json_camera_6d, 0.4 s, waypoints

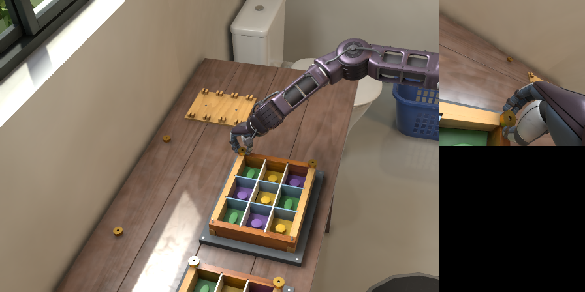R 67 13 1471, 7 74 67, -69 -45 57, 20, tips 7 23 104, 23 53 105, 6 58 106, -8 36 47, -18 35 43. Base. Camera 1076, -7 -74 -67
{"arm": {"position": [0.067, 0.013, 1.471], "rotation": [-0.719, 0.500, -0.483, -0.692, -0.448, 0.566], "gripper": 0.020, "thumb": [0.007, 0.023, 0.104], "index": [0.023, 0.053, 0.105], "middle": [0.006, 0.058, 0.106], "ring": [-0.008, 0.036, 0.047], "little": [-0.018, 0.035, 0.043]}, "base": [0.000, 0.000, 0.000]}

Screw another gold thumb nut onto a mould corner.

{"arm": {"position": [0.068, 0.011, 1.472], "rotation": [-0.235, 0.662, -0.711, -0.969, -0.105, 0.222], "gripper": 0.033, "thumb": [0.011, 0.017, 0.105], "index": [0.021, 0.063, 0.105], "middle": [0.005, 0.062, 0.106], "ring": [-0.008, 0.035, 0.052], "little": [-0.018, 0.033, 0.047]}, "base": [0.000, 0.000, 0.000]}
